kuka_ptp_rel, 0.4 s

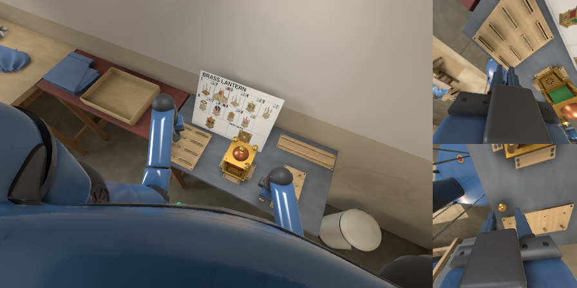R joints -16 -15 105 1 -90 -59, 332 -138 90, 0 2 -100, 97 -25 0, 42. L joints 13 4 104 0 -108 12, 450 298 189, 0 0 -100, 42 -91 0, 13. Torso joints 823. Base. Camera 91 16 948, 43 12 -89, 26 -97 0

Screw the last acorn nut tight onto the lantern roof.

R: PTP_REL {A1 0.20, A2 -0.95, A3 -4.45, A4 -0.27, A5 4.87, A6 -8.48}
